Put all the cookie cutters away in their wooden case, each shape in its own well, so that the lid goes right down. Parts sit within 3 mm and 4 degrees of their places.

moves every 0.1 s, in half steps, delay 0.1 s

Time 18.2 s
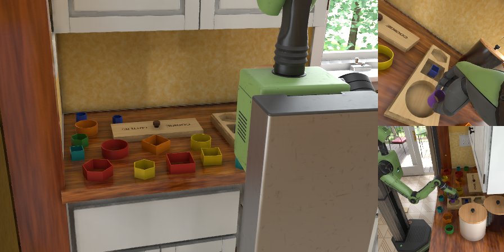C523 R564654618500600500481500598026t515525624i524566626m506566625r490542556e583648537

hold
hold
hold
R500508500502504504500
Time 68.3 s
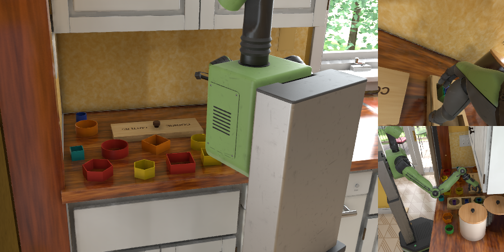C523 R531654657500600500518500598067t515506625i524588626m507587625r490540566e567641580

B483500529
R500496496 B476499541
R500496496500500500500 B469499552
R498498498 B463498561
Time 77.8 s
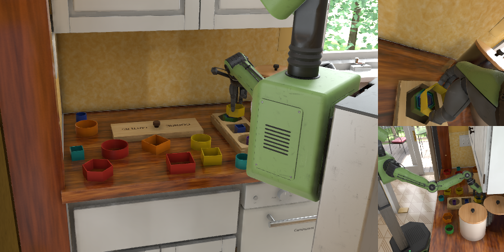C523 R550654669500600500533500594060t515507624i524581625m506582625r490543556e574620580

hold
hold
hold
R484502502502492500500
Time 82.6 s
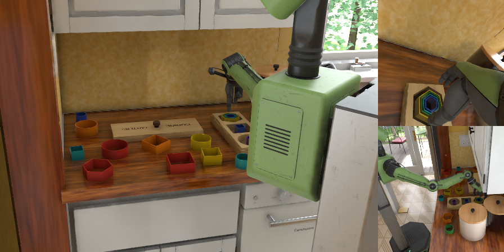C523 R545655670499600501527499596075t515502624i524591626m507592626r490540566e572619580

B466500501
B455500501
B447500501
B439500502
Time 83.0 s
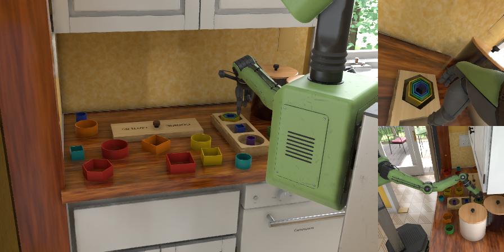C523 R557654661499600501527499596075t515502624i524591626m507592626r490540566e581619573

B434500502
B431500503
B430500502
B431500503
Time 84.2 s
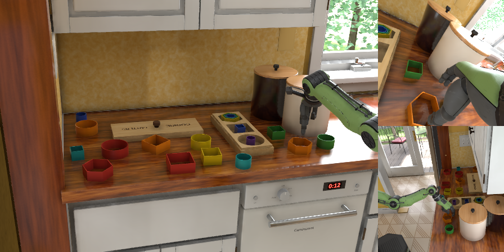C523 R606654619499600501526499597075t515502624i524591626m507592626r490540566e633619530

hold
hold
hold
hold
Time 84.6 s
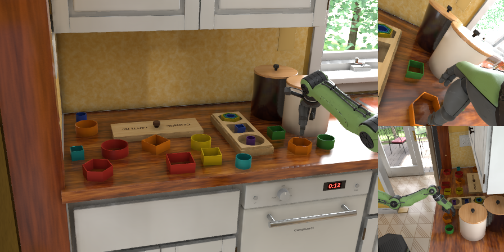C523 R605655620499600501526499597075t515502624i524591626m507592626r490540566e633619530

hold
hold
R493514491498498498500t500497500i500503500m500503500
R488528481t500492500i500509500m500508500
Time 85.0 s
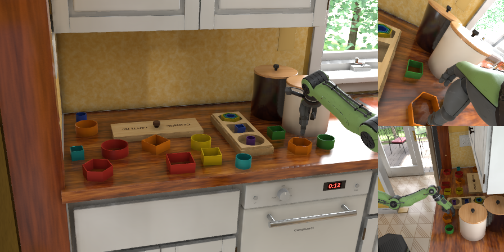C523 R605655619499600501526499597076t515501624i524592626m507592626r490540566e633619530

R488540481498496498500
R493542487
R495540494500498500500
R498534498
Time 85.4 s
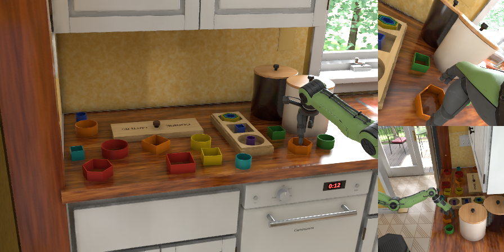C523 R604663616500600500524500597092t515494624i524601626m507600626r490540566e633623528

R500522500500498500500
R500514498
R500506500
R500502500
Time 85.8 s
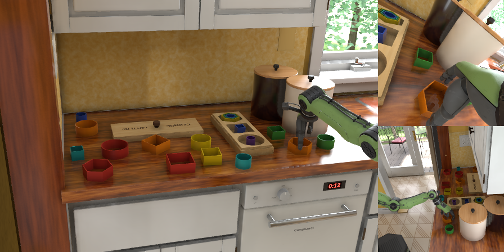C523 R604667616500600500523500597092t515493624i524601626m507600626r490540566e633625527

R500500500
hold
Rt500504500i500496500m500497500
Rt500505500m500496500
Rt500505500i500496500
Rt500505500i500496500m500496500
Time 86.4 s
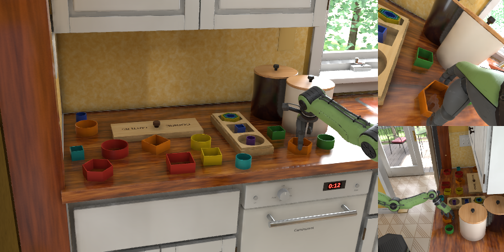C523 R604667616500600500523500597083t515498624i524596626m507596626r490540566e633625527

Rt500505500i500496500m500496500
Rt500505500i500496500m500496500
Rt500504500i500496500m500496500
Rt500501500i500496500m500500499
Rt499499500i500496500
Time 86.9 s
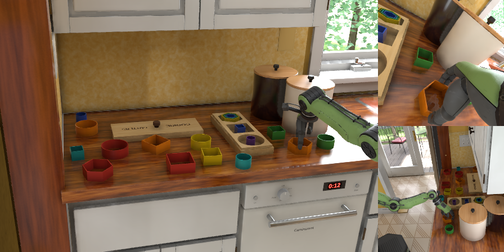C523 R604667616500600500523500597073t516503624i524591626m506593626r490540566e633625527

Rt499501500i500501500m500499500
Rt500507500i500499500m500497500r500500499
Rt501512500i499497500m500495500r500500497
R500496500t501513500i499495500m500494500
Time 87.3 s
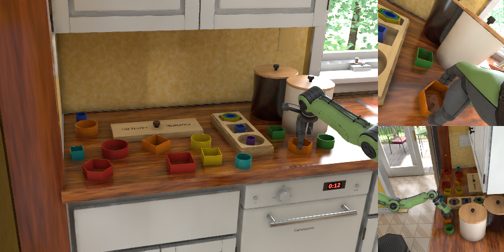C523 R604667616500600500523500597073t515503624i524590626m506592625r490540566e633625527

R500486500t501511500r500500497
R500470500500502500500t501512500i500493500m500492500r500500497
R500456498r500500497
R502448498500504500500t500512500r500500497
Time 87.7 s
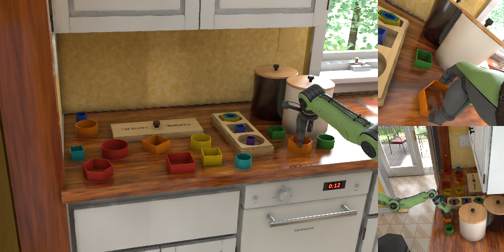C523 R604665616500600500523500597071t516505624i524589625m506592625r490540562e633624527

R514452495500510500500
R523462492500514500500m500494499r500501497
R519480492500510500500
hold
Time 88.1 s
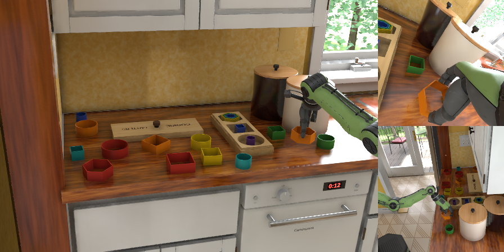C523 R606655615500600500529500596070t516505624i524589625m506591625r490540558e635623528

Rt500513500r500501499
hold
hold
Rr500502499 B505500500
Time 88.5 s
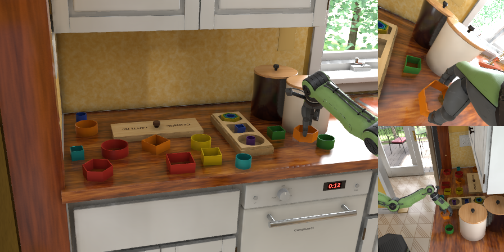C523 R607654615500600500531500595070t516505624i524589625m507591625r490542556e636623528

B515500500
B527500499
B537500498
B547500498
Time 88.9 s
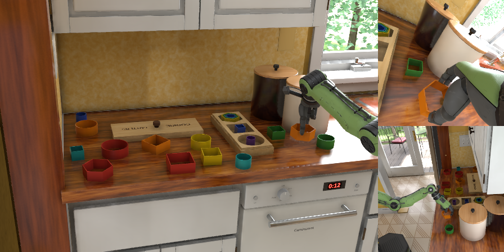C523 R603654617500600500531500595070t516505624i524589625m507591625r490544555e632623531

B555500497
B562500497
B567500497
B570500497
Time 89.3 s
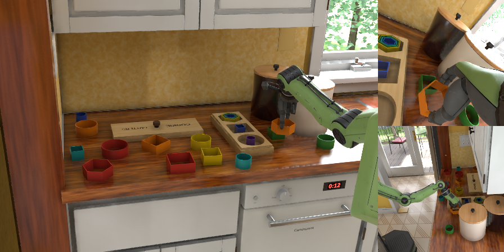C523 R587654631500600500531500595070t516505624i524589625m507591625r490544555e615623545

B572500496
B571500496
B569500497
B565500497
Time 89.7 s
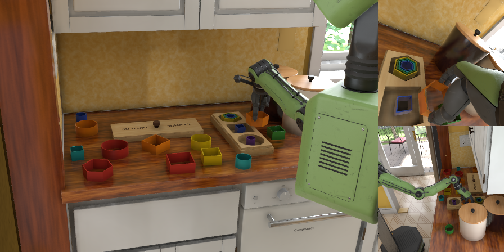C523 R566654650500600500532500595070t516505624i524589625m507591625r490544555e594623563

B559500498
B552500498
B543500498
B533500498
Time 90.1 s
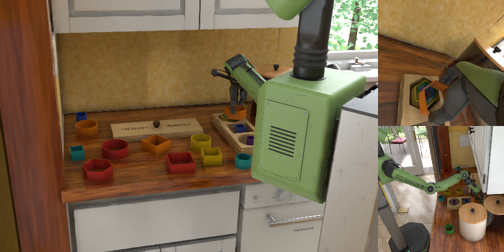C523 R548655666500600500532500595070t516505624i524589625m507591625r490544555e575623578

B522500499
B511500500
hold
hold
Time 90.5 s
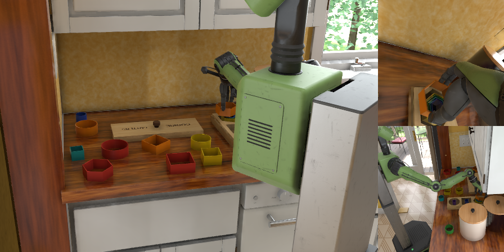C523 R541655672500600500533500594070t516505624i524589625m507591625r490544555e568623585

hold
hold
hold
hold
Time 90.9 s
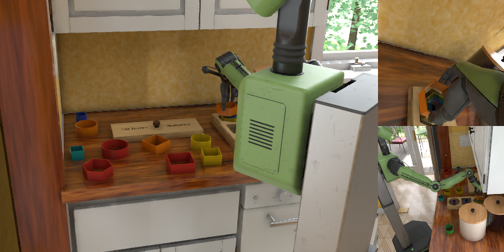C523 R541654672500600500533500594070t516505624i524589625m507591625r490544555e568623585

hold
R515502490500506498500
R527506485500512498500
R523510490500510498500
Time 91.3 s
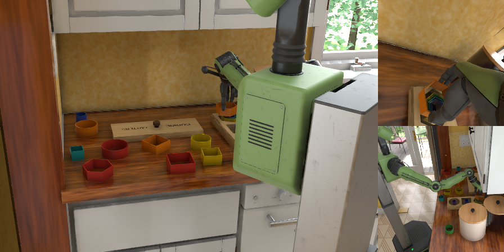C523 R542654671500600500534500594070t516505624i524589625m507591625r490544555e568623584

R512512495
R504516498
R500520498
R500522498
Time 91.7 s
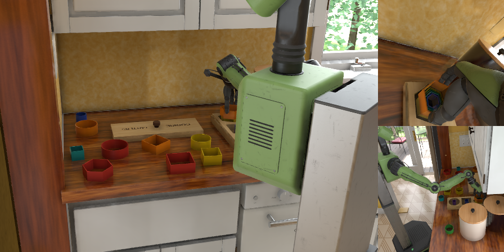C523 R545657670501600500538500592070t516505624i524589625m507591625r490544555e571625584

R500522500
R500522500
R500522500
R500516498
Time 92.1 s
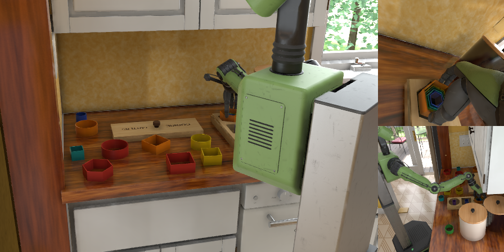C523 R545662670501600500538500592070t516505624i524589625m507591625r490544555e571626583

R500510500
R500504500
hold
hold
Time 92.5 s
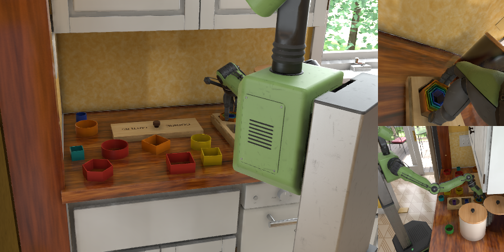C523 R545664670501600500538500593070t516505624i524589625m507591625r490544555e571627582

Rt500506500i500497500m500497500
Rt500501500i500499500m500499500
Rt500498500i500501500m500501500
Rt500498500i500503500m500503500
Rt500497500i500504500m500504500
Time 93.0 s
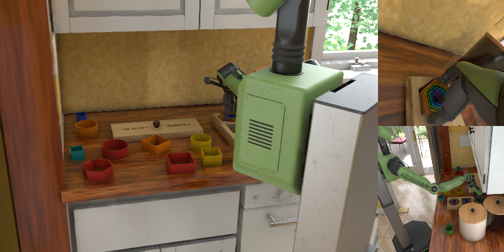C523 R545664670501600500538500592074t516502624i524590625m507592625r490544555e571627582

Rt500495500i500505500m500505500r500499502
Ri500504500m500502500r500497506
Rr500497506
R498496500m500499500r500498506
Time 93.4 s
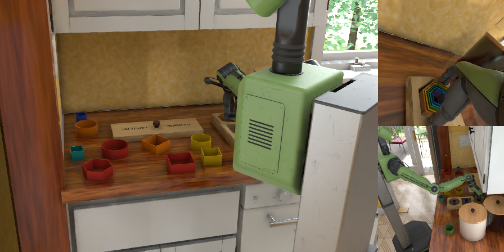C523 R545664670501600500538500592084t515498624i524596625m507597625r490541560e571627582

R498488500r500500505
R500478498500502500500
R500468498r500500502
R491464491
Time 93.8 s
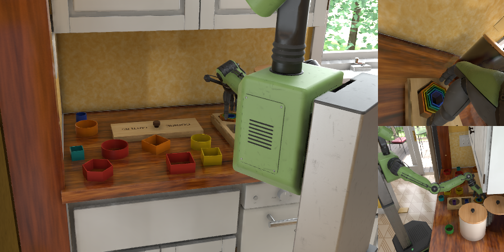C523 R545661670501600500539500592084t515497624i524596625m507596625r490541565e571627583

R478466478500498500500
R460474458500492500500
R442484440500486500500
R430492429500480500500
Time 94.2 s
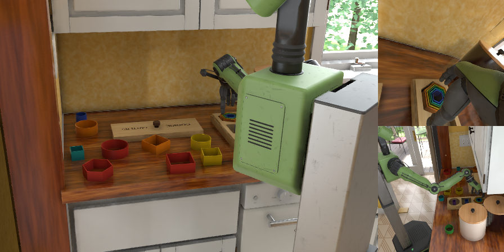C523 R539655664501600500536500593084t515497624i524596625m507596625r490540566e571627582

R426498425500474500500
R424500425498470500500
R424500425498468500500
R426500427498466500500
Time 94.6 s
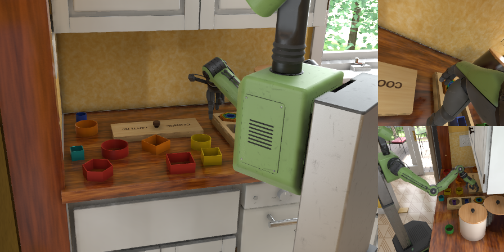C523 R524654649501600500518500598084t515497624i524596625m507596625r490540566e568635577

R426500429500466500500
R429500431500464500500
R431500433500464500500
R431500433498466500500
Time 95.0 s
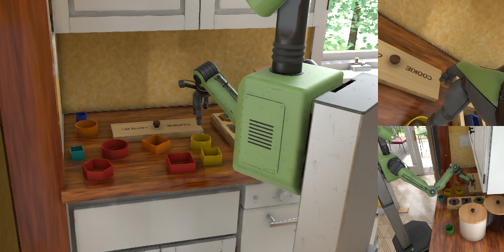C523 R510654635501600501492499600084t515497624i524596625m507596625r490540566e563642570

R433500432498466500500
R433500434500464500500
R435500434500464500500
R435500434500464502500
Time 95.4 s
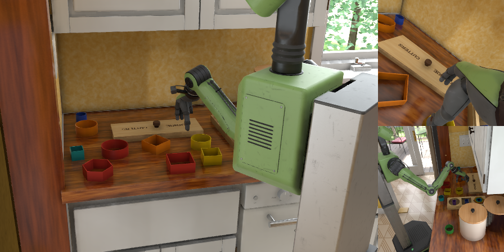C523 R497654621501600500468500595084t515497624i524596625m507596625r490540566e556646563

R435500434500466502500
R442500442498468500500
R453500455498476500500
R469500471500484500500
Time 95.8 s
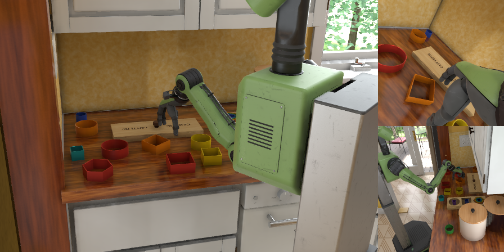C523 R485654609500600500447500585084t515497624i524596625m507596625r490540566e547649555

R484500486
hold
hold
R500500500
hold
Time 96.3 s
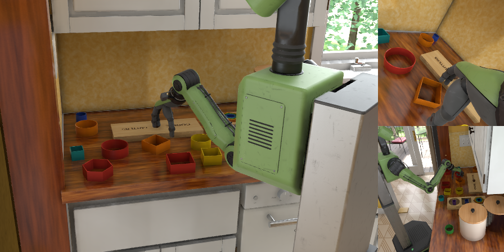C523 R482654607500600500442500582084t515497624i524596625m507596625r490540566e544649553

R500500500500500500500
hold
R502502500
hold
R500500500
hold
B500500501
B500500508
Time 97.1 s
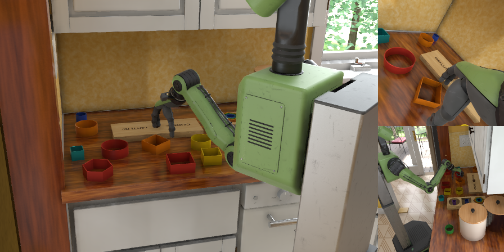C523 R482654607500600500442500582084t515497624i524596625m507596625r490540566e545650553

B500500523
B500500541
R496500498 B500500556
B500500566
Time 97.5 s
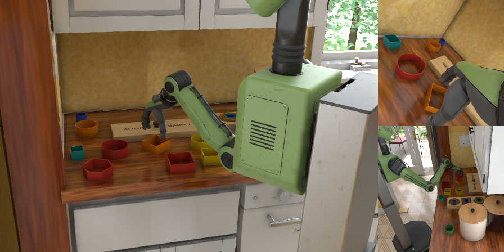C523 R472654600500600500436500577084t515497624i524596625m507596625r490540566e540650552

R498500498 B500500572
B500500574
B500500570
B500500562
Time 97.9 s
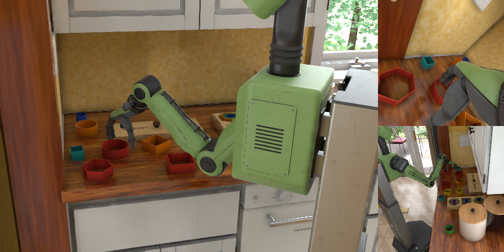C523 R446654579500600500422500563084t515497624i524596625m507596625r490540566e523649545

B500500550
B500500535
R502500502 B500500518
hold
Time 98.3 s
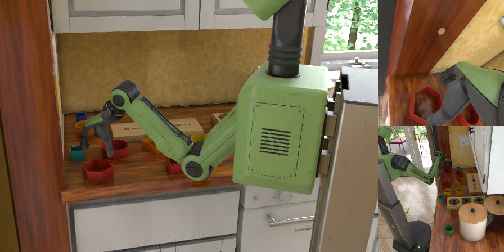C523 R432654563500600500414500552084t516497624i524596625m507596625r490540566e512649539

R502500502
hold
hold
hold
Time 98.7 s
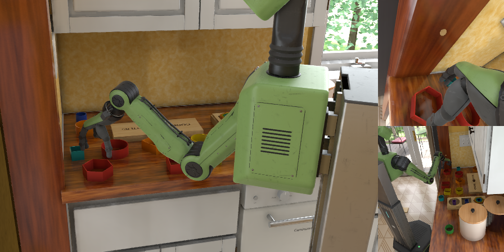C523 R432655563500600500414500552084t516497624i524596625m507596625r490540566e511650539

R500514500t500495500i500506500m500505500
R498530502t500493500i500507500m500507501
R498542502m500506500
R500542500
R500538498500498500500
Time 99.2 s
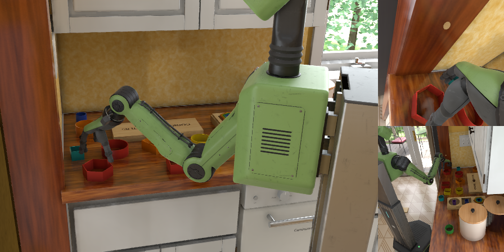C523 R432659563500600500414500552096t515491624i524603625m507602626r490540566e513651538

R500532498
R500522500
R500514500
R500508500
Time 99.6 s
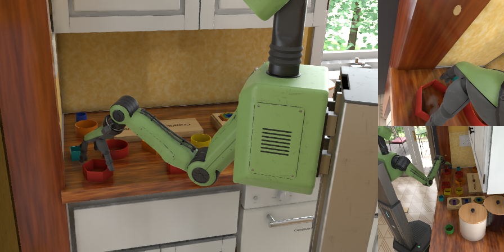C523 R432666563500600500414500551096t515490624i524603625m507603625r490540566e516653537

hold
hold
hold
Rt500507501i500496500m500495500
hold
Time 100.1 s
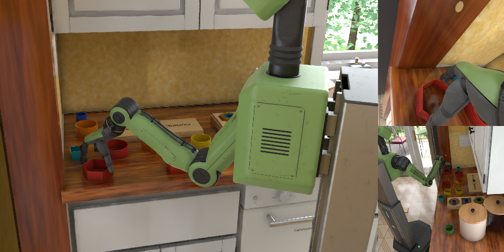C523 R432667563500600500414500551096t515491624i524603625m507603625r490540566e516653537

Rt499506500i500496500m500495500
Rt499504500i500496500m500495500
Rt500504500i500495500m500495500
Rt500504500m500495500
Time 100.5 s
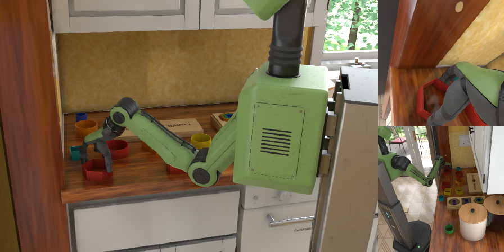C523 R432667563500600500414500551082t515499625i524596626m507596625r490540566e516653537

Rt500502500i500501500m500499500
Rt500507501i500499500m500498500r500500499
Rt500512501i499496501m500496500r500500497
Rt500512501i499495501m500494500
R500494500t500512501i499494501m500493500r500500497
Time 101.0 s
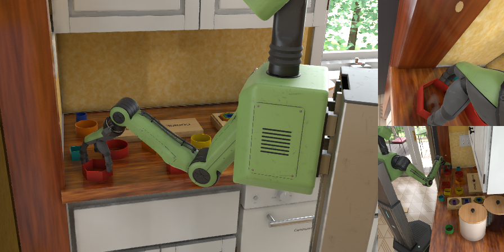C523 R432667563500600500414500551080t515500625i524596625m507595625r490540565e516653537

R500484500r500500497
R500470500r500500497
R500458500500502500500r500500497
R503454510500506500500
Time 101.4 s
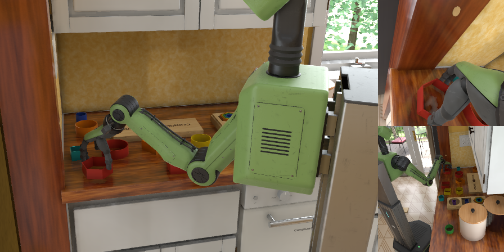C523 R432664563500600500414500551080t515501625i523595626m507595625r490540561e515653537

R507456527500512500500r500501497
R511466553500522500500
R516478579500530500500
R522490594500536500500i500494500r500501499
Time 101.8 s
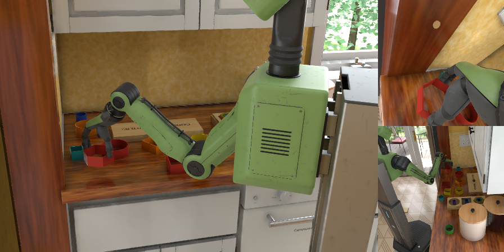C523 R433656568500600500419500558080t515501625i523595626m507595625r490541557e513649542

R524496600500538500500
R524500602500538500500
R525498604500538500500
R525498608502536500500
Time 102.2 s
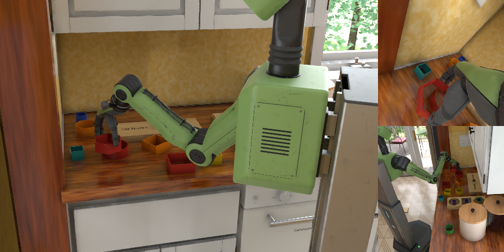C523 R438655588500600500437500577080t515500625i524595625m507595625r490542556e515644553

R527500610502534500500
R527500610502532500500
R527498608500532500500
R525498608500528500500
